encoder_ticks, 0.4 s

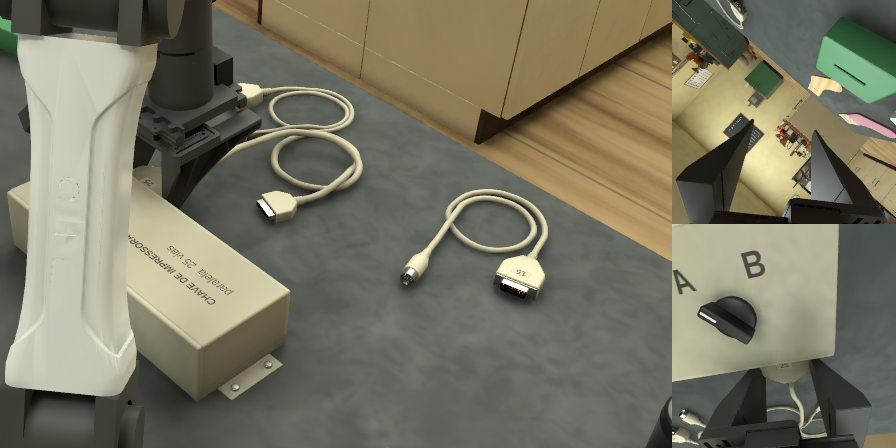R joints 46 26 94 57 92 40, 292 -29 26, 6 1 -100, -11 99 0, 53. L joints -21 -38 154 0 58 20, 354 305 130, 91 -21 -37, -1 86 -52, 75. Camera -89 -643 574, 56 55 -62, 75 -65 10
2571,2343,3117,2700,3095,2498,53,1804,1614,3802,2043,2710,2272,75

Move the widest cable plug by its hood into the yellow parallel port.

2571,2339,3122,2695,3096,2498,75,1804,1614,3802,2043,2710,2272,75
